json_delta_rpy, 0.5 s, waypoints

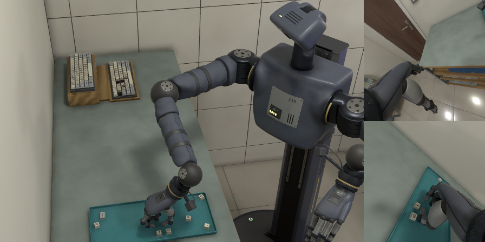R 636 -97 28, 0 0 -100, 80 -60 0, 9, tips 18 30 106, 18 64 108, 7 44 74, -10 40 67, -21 39 59. L 461 352 223, 0 0 -100, -100 0 0, 96, tips 15 12 123, 21 -106 124, 4 -106 125, -13 -107 122, -28 -104 102. Base. Camera 1397 694 1284, -59 -54 -61, -68 74 1

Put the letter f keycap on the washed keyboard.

{"right": {"position": {"x": 6.4, "y": 7.3, "z": -4.5}, "rotation": {"roll": 0.3, "pitch": -0.4, "yaw": 0.5}, "grip": 0.10, "thumb": {"thumb_x": 0.0, "thumb_y": -0.2, "thumb_z": 0.0}, "middle": {"middle_x": 0.0, "middle_y": 0.0, "middle_z": 0.1}, "ring": {"ring_x": -0.1, "ring_y": 0.0, "ring_z": 0.0}, "little": {"little_x": 0.0, "little_y": 0.3, "little_z": -0.3}}, "left": {"position": {"x": -0.5, "y": -1.0, "z": 0.6}}}
